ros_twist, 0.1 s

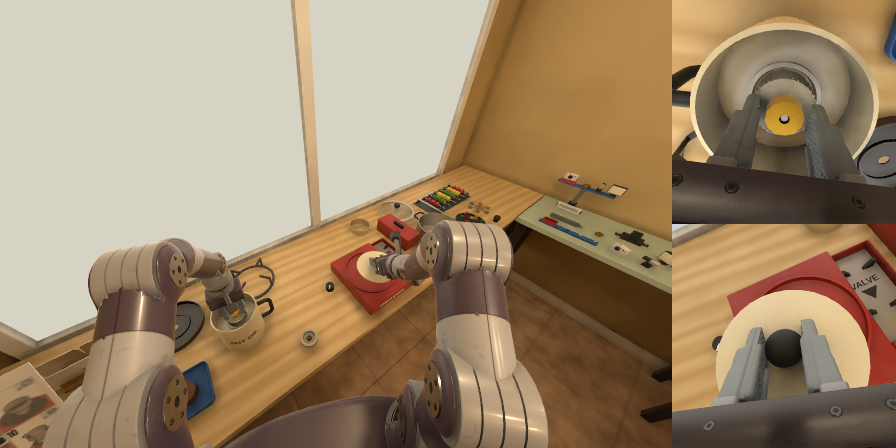R 511 -279 214, 76 9 -64, 11 -99 0, 31. L 472 217 133, -1 0 -100, -27 96 0, 41. Base. Camera 26 -19 812, 75 -17 -63, -22 -98 0

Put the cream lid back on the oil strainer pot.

right_twist: {linear: {x: 0.000, y: 0.000, z: 0.000}, angular: {x: 0.00, y: 0.00, z: 0.00}}
right_gripper: {position: 0.000}
left_twist: {linear: {x: 0.000, y: 0.000, z: 0.000}, angular: {x: 0.00, y: 0.00, z: 0.00}}
left_gripper: {position: 0.001}
cmd_vel: {linear: {x: 0.000, y: 0.000}, angular: {z: 0.00}}
